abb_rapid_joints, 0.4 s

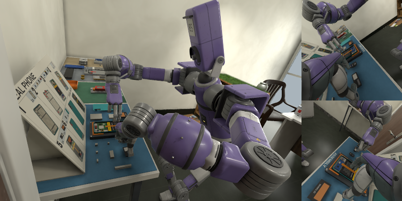R joints 117 31 -66 91 97 -86 -31, 528 -44 63, 0 -16 -99, 0 99 -16, 74, tips 15 3 124, 24 91 125, 6 91 125, -10 40 66. L joints 121 55 -81 99 115 -68 -46, 512 146 31, 1 -2 -100, -7 100 -2, 32, tips 16 -15 108, 16 -79 109, 6 -43 74, -10 -40 66. Torso joints 290. Base. Camera 643 568 442, -38 -82 -42, -93 34 17
T_ROB_R: MoveAbsJ [116.8,30.7,-65.7,90.5,97.3,-86.0,-30.7], vmax, fine, tool0;
T_ROB_R: g_MoveTo 73.5;
T_ROB_R: Set_thumb [15.0,2.7,124.2];
T_ROB_R: Set_index [23.9,91.2,125.3];
T_ROB_R: Set_middle [6.2,91.2,125.0];
T_ROB_R: Set_ring [-9.8,39.9,65.9];
T_ROB_L: MoveAbsJ [120.7,55.0,-80.6,99.1,114.7,-68.1,-46.2], vmax, fine, tool0;
T_ROB_L: g_MoveTo 31.6;
T_ROB_L: Set_thumb [15.8,-14.7,108.3];
T_ROB_L: Set_index [15.6,-79.1,109.0];
T_ROB_L: Set_middle [6.3,-43.4,73.9];
T_ROB_L: Set_ring [-9.7,-40.2,65.7];
Set_torso [289.8];
Set_base [0.0,0.0,0.0];

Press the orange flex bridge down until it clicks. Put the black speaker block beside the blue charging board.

T_ROB_R: MoveAbsJ [116.8,30.7,-65.6,90.6,97.3,-86.0,-30.7], vmax, fine, tool0;
T_ROB_R: g_MoveTo 73.3;
T_ROB_R: Set_thumb [15.1,2.8,124.2];
T_ROB_R: Set_index [23.7,91.7,125.3];
T_ROB_R: Set_middle [6.4,91.6,125.4];
T_ROB_R: Set_ring [-9.8,40.1,65.2];
T_ROB_L: MoveAbsJ [120.6,55.5,-80.4,99.0,114.9,-68.6,-46.6], vmax, fine, tool0;
T_ROB_L: g_MoveTo 32.0;
T_ROB_L: Set_thumb [15.3,-15.0,108.6];
T_ROB_L: Set_index [15.4,-79.0,108.5];
T_ROB_L: Set_middle [6.2,-43.5,73.8];
T_ROB_L: Set_ring [-9.7,-40.1,65.2];
Set_base [0.1,0.0,0.0];
